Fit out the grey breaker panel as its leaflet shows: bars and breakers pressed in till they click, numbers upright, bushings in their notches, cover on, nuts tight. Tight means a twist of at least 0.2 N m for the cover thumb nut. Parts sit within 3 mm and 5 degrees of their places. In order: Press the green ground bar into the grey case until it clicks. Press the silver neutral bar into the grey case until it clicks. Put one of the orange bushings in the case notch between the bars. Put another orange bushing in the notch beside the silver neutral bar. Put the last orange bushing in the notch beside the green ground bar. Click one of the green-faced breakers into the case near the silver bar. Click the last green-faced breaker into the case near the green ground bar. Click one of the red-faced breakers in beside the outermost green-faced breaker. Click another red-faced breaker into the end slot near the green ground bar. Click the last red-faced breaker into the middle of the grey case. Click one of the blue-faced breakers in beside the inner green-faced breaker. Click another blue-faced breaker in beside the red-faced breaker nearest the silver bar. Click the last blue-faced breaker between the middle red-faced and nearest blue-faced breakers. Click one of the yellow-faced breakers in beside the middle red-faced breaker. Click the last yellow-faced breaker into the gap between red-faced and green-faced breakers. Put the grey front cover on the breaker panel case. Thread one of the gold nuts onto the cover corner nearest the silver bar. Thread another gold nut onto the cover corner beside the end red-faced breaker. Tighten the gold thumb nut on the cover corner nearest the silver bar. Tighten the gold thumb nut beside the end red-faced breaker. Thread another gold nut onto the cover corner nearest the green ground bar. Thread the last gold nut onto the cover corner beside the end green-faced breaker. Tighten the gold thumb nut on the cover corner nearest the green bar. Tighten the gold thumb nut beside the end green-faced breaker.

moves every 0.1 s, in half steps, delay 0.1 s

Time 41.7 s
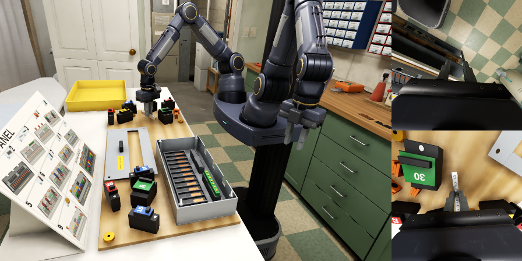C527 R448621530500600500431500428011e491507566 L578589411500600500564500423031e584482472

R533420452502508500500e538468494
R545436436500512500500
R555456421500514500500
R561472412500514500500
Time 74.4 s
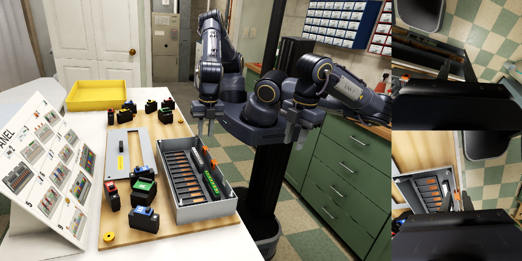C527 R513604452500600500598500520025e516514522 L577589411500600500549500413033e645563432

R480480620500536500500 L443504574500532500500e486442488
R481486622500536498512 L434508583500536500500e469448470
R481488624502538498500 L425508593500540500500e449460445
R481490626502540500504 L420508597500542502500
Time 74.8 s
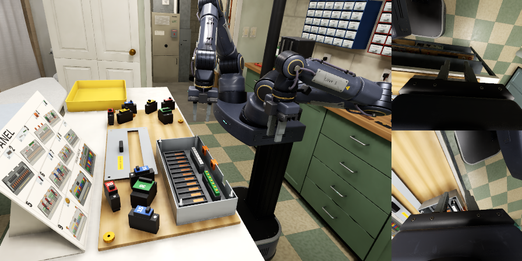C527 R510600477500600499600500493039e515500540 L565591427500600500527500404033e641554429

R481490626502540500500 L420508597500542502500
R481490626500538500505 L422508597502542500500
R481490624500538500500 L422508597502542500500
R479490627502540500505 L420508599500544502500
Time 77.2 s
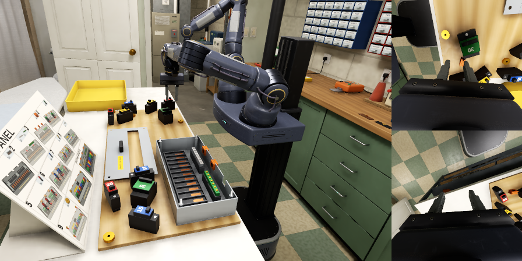C527 R490590615501600499500499400058e555487612 L474606541501600499401501489033e500537465

L474564528502514502500
L489550510502506502500
L496524503
L500506498
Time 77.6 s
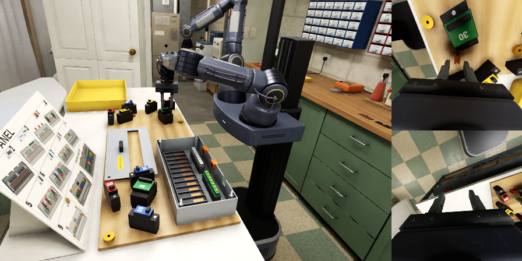C527 R489590615501600500500500400058e555488612 L469618547501600500400501499033e496546475

L502500498500500502500
L502498498
hold
hold
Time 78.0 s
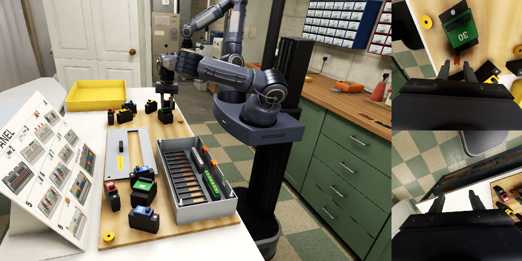C527 R489590615501600500500500400058e555488612 L469619547500600500400500499033e496546475

hold
hold
R503498495 L504498497
L503498495
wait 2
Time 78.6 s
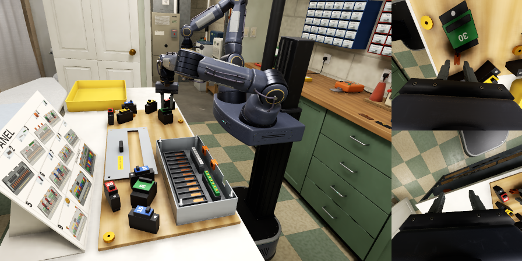C527 R489590615501600500500500400058e555488612 L469618546500600500400500499033e496546474

hold
L502516498500502500500e496518499
L504534497500504500500
R504498497 L504540497502504500500
L502536498
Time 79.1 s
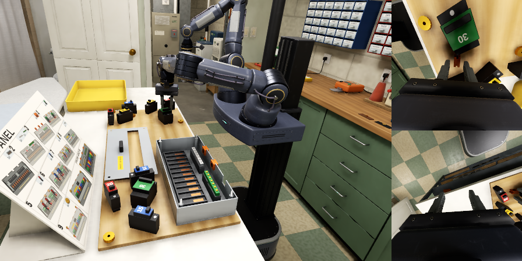C527 R489590615501600500500500400058e555487612 L469622546500600500400500501033e495549474

L502520498
hold
hold
L502498500500500500467
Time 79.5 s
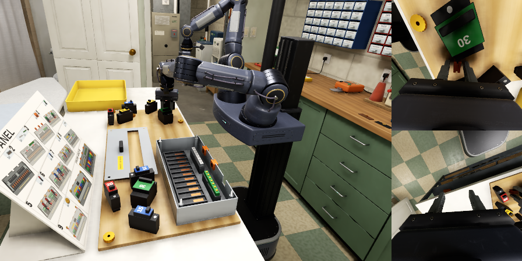C527 R490590614501600500500500400058e555487612 L469627546500600500400500502033e495551474

hold
hold
hold
hold
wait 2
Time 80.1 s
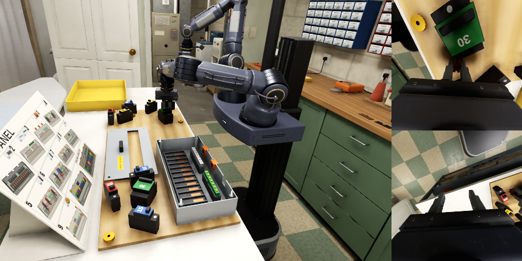C527 R490590614501600500500500400058e555487612 L469627546501600500400501502016e495551474

hold
L502468498
L504434497
L505412495e511458490
L508412487e512460486
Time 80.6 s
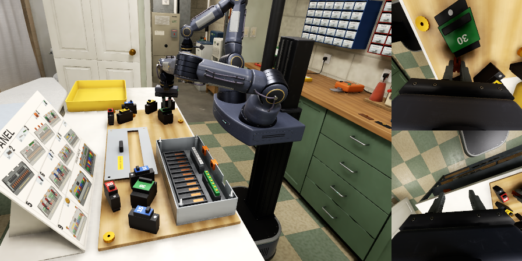C527 R490590614501600500500500400058e555487612 L469621546500600500400500501015e495547473

L518420459500498500500e518458461
L530434433500496500500e528458431
L541456409500494500500e535464414
L545474396498494500500e544472404
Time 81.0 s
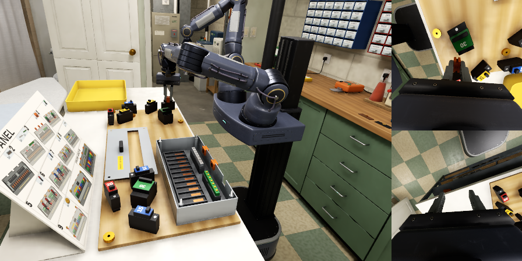C527 R490590614501600500500500400058e555487612 L472604538500600501400500500015e499538465

R502498500 L548488389500494500500e553480397
L551494385500492498500e563482395
L551498385500492498500e570484402
L553500383500492498500e582486402
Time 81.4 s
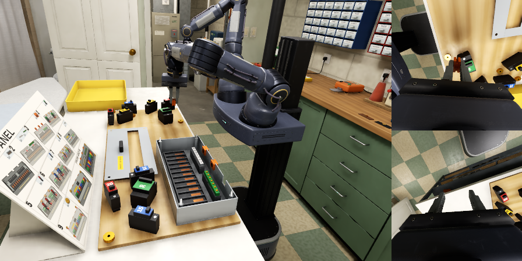C527 R490589614501600500500500400058e555487612 L481601516499600501400499495015e510533443

L551500385500494500500e589488411
L551500385500494500500e599488418
L551500383500492500500e608488425
L551500385500492498500e614488436
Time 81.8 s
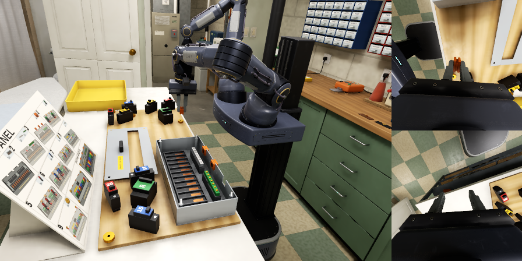C527 R490589614501600500500500400058e555487612 L491601491499600501400499490015e529530423

L551500385498494498500e619490445
L551500385498494500500e623492457
L549500385500492500500e625494469
L551500383500492500500e624496479
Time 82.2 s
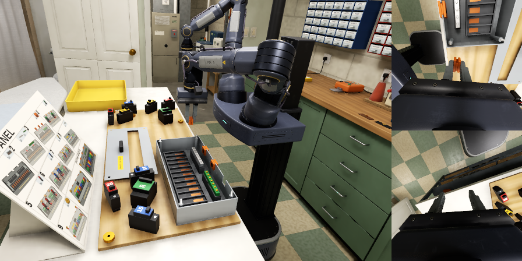C527 R490589614501600500500500400058e555487612 L501601467499600500401500485015e554528411

L551500383498492500500e620500488
L549498387498494500500e607502498
L549500385500494498500e602506502
L551500385500492500500e592510508
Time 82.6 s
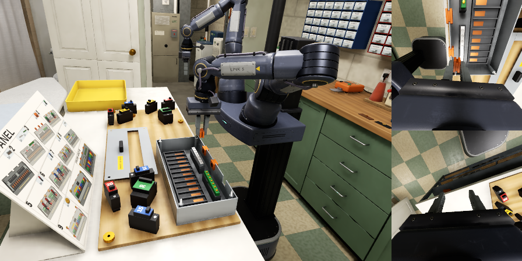C527 R490589614501600500500500400058e554487612 L511601442499600501402499480015e580528407

L551500387498492500500e582512509
L549502387498492500500e570516509
L546510394498494500500
L543520400500494500500
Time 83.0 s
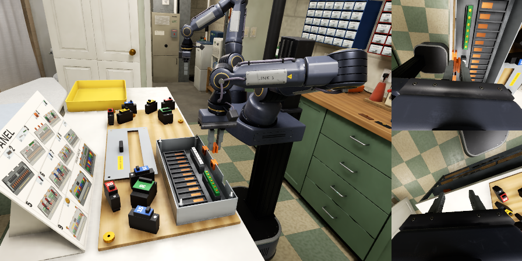C527 R490589614500600500500500400058e554487612 L521601418499600501403500475015e598530409

L531532428
L521540454498496498500
L509530478e505522493
L501514494e501516494
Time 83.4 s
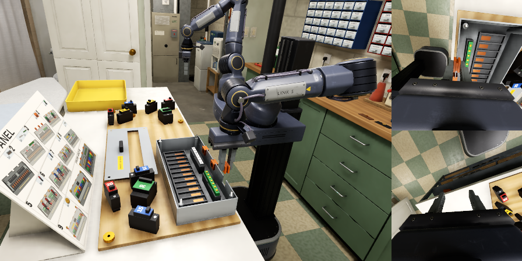C527 R490589614500600500500500400058e554487612 L528608401500600501404500472015e604535409

L500506502e502506498
hold
hold
hold
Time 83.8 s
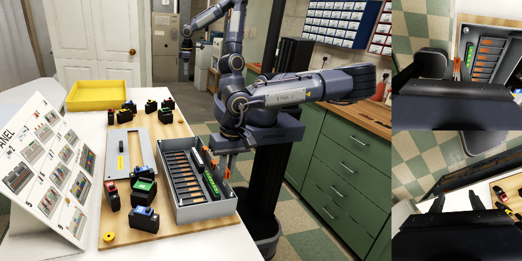C527 R490589614500600500500500400058e555487612 L528610400500600500404500471015e604537408

hold
hold
L501500504
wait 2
L500498502
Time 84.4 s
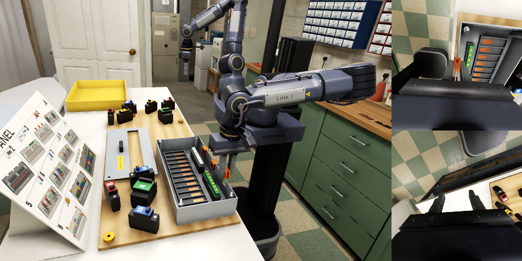C527 R490589614500600500500500400058e555487612 L528610400500600500404500471015e604537408

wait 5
L500502500
L500506498500502502500
L500512498
L502514500
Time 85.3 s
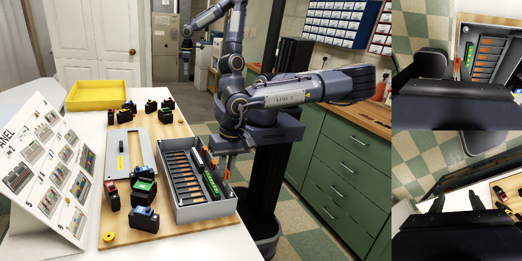C527 R490589614500600500500500400058e555487612 L527611400499600500404499472015e604537408

L500508502
hold
hold
hold
R482506478500490502500 L500510502
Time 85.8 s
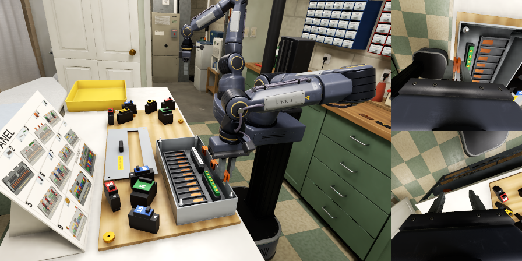C527 R490589614500600500500500400058e555487612 L527613400499600500404499472015e604538407

R460512454500480502500 L500520502
R443516432500472500500 L500526500
R435518423500470500500 L500524500500500500510
R430520416498466500500 L500514502
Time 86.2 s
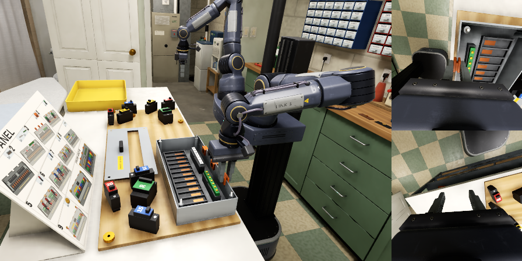C527 R482591606500600500512500401058e545486609 L527616400499600500404499472015e604540407

R430522414498464500500
R428522414498464500500
R430520416500466502500
R442514428500470502500
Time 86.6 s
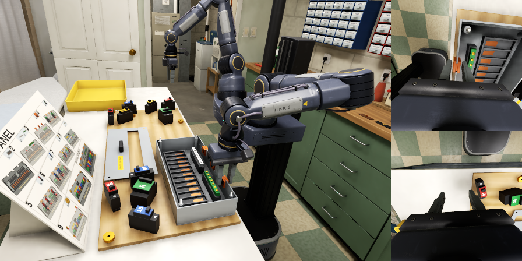C527 R467596588501600500537500407058e525487598 L527618400499600500404499472025e604541406

R457508446498478502500
R476504473498488500500
R491504493 L502494502
L502470502e501490504
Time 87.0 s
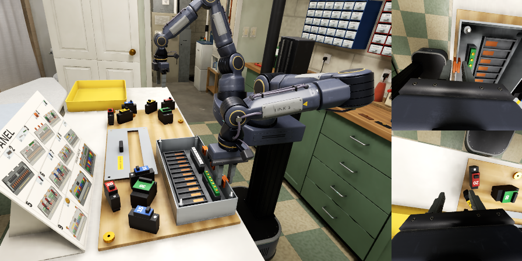C527 R457599576500600500552500414058e515489591 L527618400499600500404499472025e604541406

L501444504500498500504e502474510
L499428518500484500500e500458516
L498428539500468500516e497448521
L495438559502450498500e493442523
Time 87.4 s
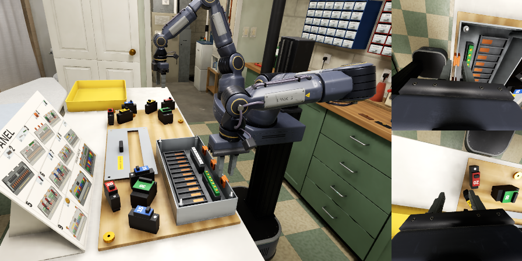C527 R457599576500600500552500414058e515490591 L527609401499600500405499468027e604536408

L491452572502436498513e486442524
Re501498494 L488460581500428500500e482440527
L491466584500428500506
R502500502 L492472580502430500500
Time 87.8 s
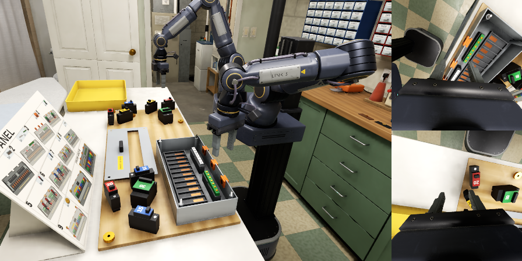C527 R457599576500600500552500414058e515489590 L526599413500600500423500436054e602523414

L490472580502430500500
L490472580500430500500
L492474576500434500500e474444544
L493480562502444500500
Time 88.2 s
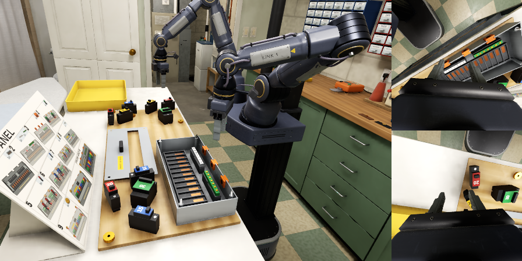C527 R457599576500600500552500414058e515489590 L523592432500600500471500404060e597509423

L495486545502460500500
L498492525502478500500
hold
L502498502
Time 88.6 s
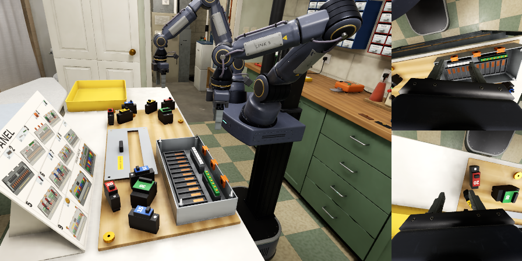C527 R457599576500600500552500414058e515489590 L522589442501600500501500400060e594502429

hold
hold
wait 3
R501500504
hold
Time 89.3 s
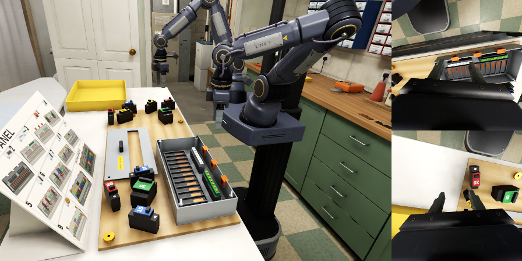C527 R457599576500600500552500414058e515489590 L522589442500600501502501400060e594502429

hold
R502498502
hold
B500503500
B501514500
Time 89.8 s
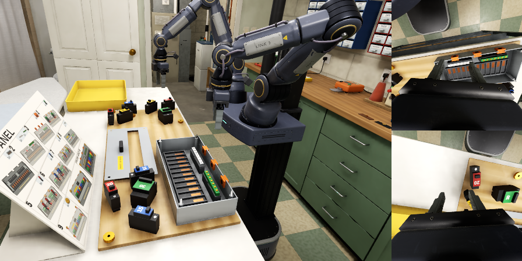C527 R457599576500600500552500414058e515489590 L522589442500600501502501400060e594502429

B501528500
B501542499
L505500493500500502500 B502552499
B503558499
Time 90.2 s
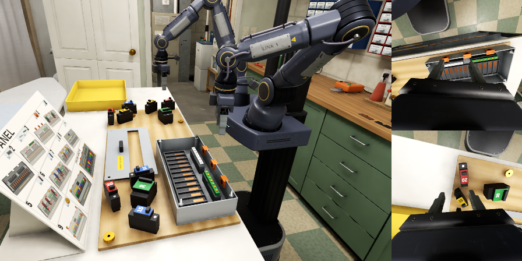C527 R460599564500600500552500414058e517489580 L525589429500600500502500400060e596502419

B502560499
B502559499
B502555499
B502544500
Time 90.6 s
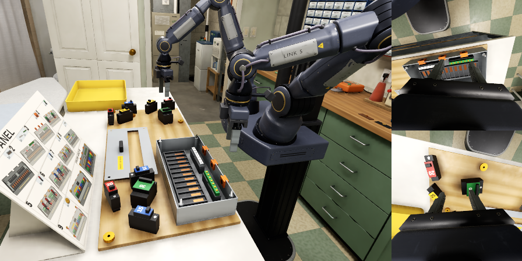C527 R466599539500600500551500414058e523489555 L531589404500600500501500400060e602502395

L499498506 B501533500
B500518500
hold
hold
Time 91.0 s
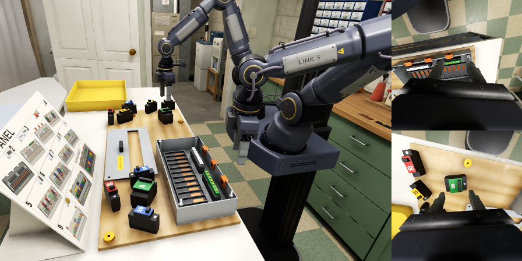C527 R469599527500600500551500414058e526489542 L534589393500600501501501400060e605502381

hold
hold
hold
hold
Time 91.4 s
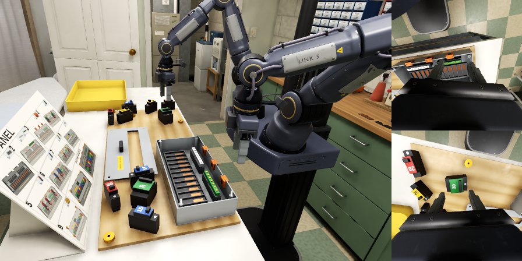C527 R469599528500600500551500414058e527489542 L533589393500600500501500400060e605502381

hold
R502522502
R502546500
R502560500500498500500
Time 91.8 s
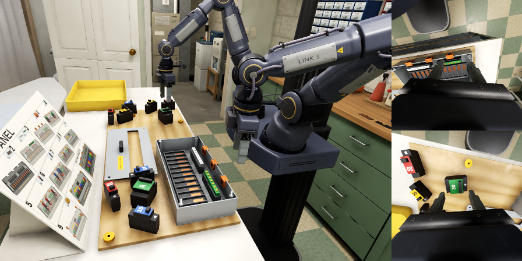C527 R469602528500600500551500414058e526490541 L534589393500600500501500400060e605502381

R502560500
R502554502
R502544502
R502526502
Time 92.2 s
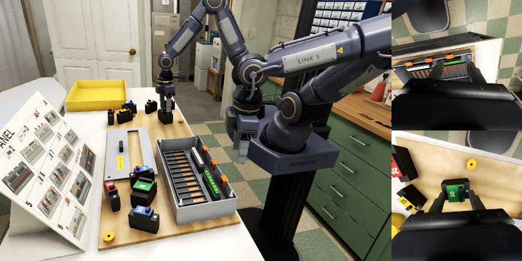C527 R469614528500600500552500415058e517494538 L533589393500600500501500400060e605502381

hold
hold
R502498502500500500460
R502498502500500500460
R502500502500500500460
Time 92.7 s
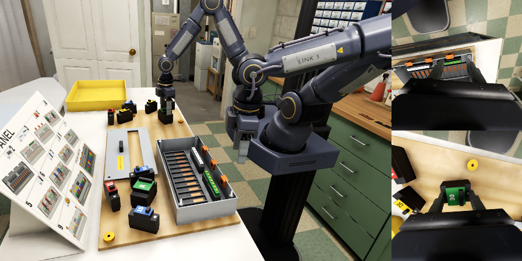C527 R469617528500600500552500415058e515495537 L533589393500600500501500400060e605502381

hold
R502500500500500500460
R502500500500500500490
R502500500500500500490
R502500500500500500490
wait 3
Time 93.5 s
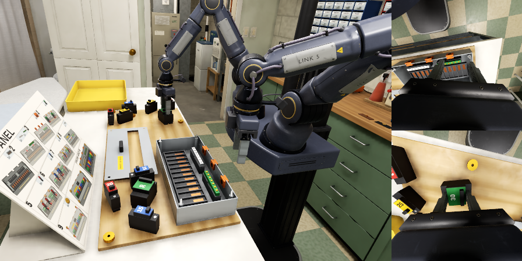C527 R469617528500600500552500415043e515495537 L533589394500600500501500400060e605502381

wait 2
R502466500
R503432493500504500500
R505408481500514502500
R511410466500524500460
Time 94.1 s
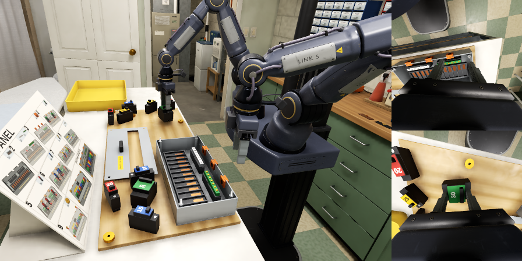C527 R469608527500600500550500413045e520493538 L533589394500600500501500400060e605502381

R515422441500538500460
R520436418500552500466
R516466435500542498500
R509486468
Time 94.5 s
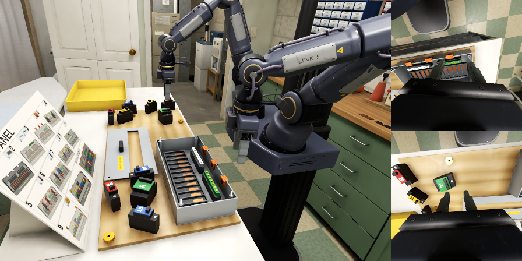C527 R472592513500600500523500403026e530487537 L533589393500600500501500400060e605502381

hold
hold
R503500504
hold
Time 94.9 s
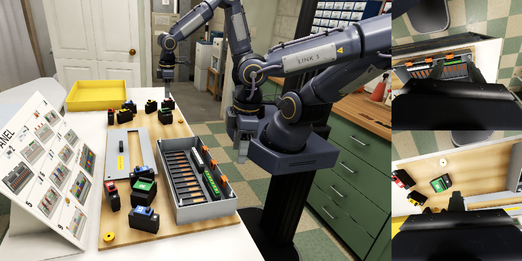C527 R472592511500600500519500402000e531487535 L533589393500600500501500400060e605502381

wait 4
R498512514500492500519
R494526527500484500540
R493534533500482500540
R493532533500482502540
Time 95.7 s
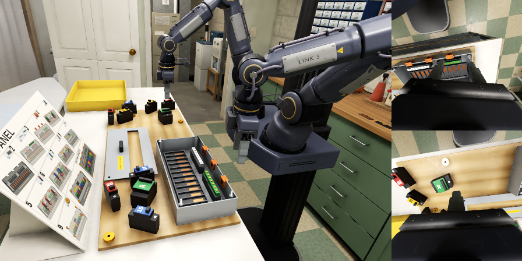C527 R472595514501600500524500403000e529488536 L534589393500600500501500400060e605502381

R493532535500480502540
R492536538500478500540
R490538542500476500531
R490536542500476500500
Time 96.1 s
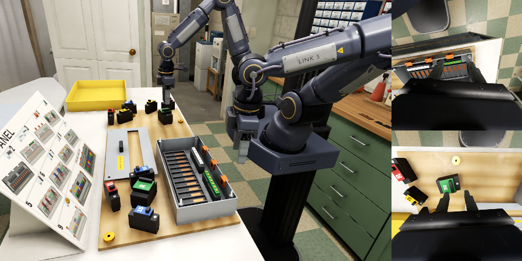C527 R470602521500600500538500408043e524490537 L534589393500600500501500400060e605502381

R496526529500484500500
R500512512
hold
R502500500
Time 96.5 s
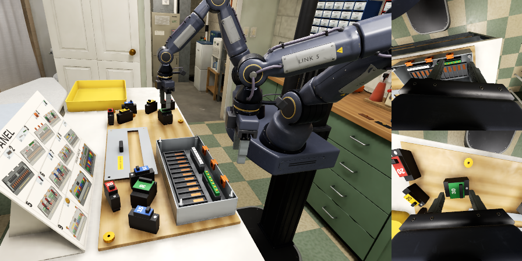C527 R469608527500600500549500413060e521492539 L533589394500600500501500400060e605502381

hold
hold
R502516502
R502534502
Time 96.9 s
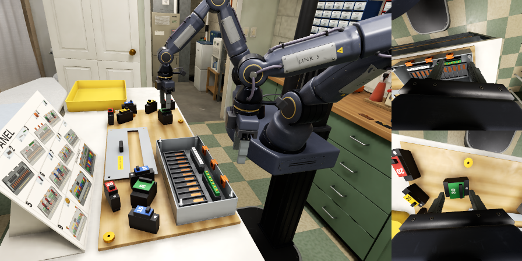C527 R468608527500600500548500413060e521492539 L533589393500600500501500400060e605502381

R502542500
R500536500498500502500
R502520502
R502506502
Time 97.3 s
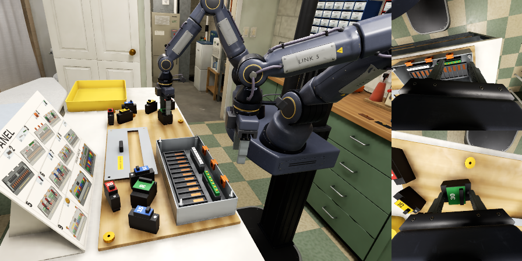C527 R468616527500600500548500412060e515495537 L533589393500600500501500400060e605502381

hold
R500498500500500500460
R502498500500500500460
R502498502500500500460
hold
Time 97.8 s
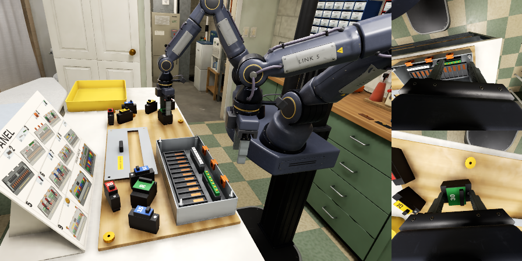C527 R468617527500600500548500412060e515495537 L533589393500600500501500400060e605502381

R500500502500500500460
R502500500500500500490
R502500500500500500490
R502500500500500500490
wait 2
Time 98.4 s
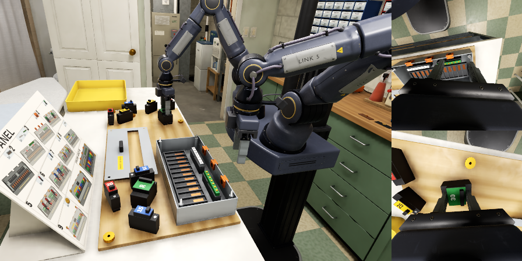C527 R469617527500600500548500412043e515495537 L533589394500600500501500400060e605502381

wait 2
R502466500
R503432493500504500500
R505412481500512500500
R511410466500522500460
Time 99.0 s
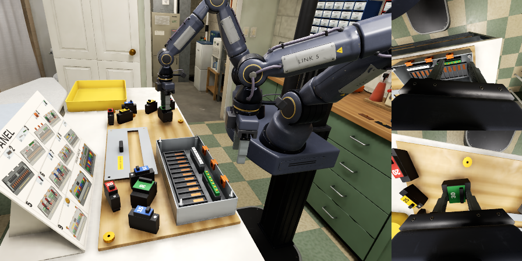C527 R469608526500600500547500412045e520493538 L533589394500600500501500400060e605502381

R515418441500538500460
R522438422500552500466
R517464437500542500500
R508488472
